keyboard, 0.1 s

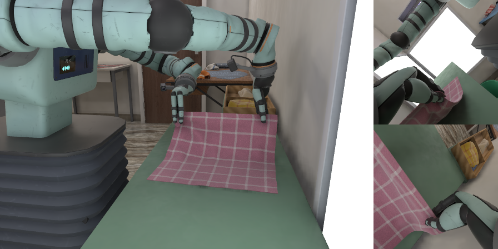R 197 201 704, 11 89 -44, 17 42 89, 0, tips 16 33 105, 18 46 105, 4 39 106. L -29 209 737, -5 88 -47, 9 47 88, 0, tips 10 -34 106, 18 -41 105, 1 -41 106. Base. Camera 297, 0 29 96, 100 1 0

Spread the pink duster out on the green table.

-
